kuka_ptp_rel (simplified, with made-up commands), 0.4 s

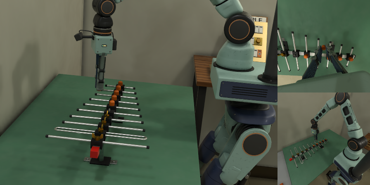R joints 8 36 26 104 -22 45 10, 510 100 161, 1 -1 -100, 34 -94 1, 17. Torso joints 397. Base. Camera 275 1578 658, 6 -94 -33, -99 -9 8

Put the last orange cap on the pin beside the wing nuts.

PTP_REL {A1 -11.34, A2 -2.48, A3 0.75, A4 1.41, A5 1.15, A6 0.98, A7 11.51}
GRIP(0.0)
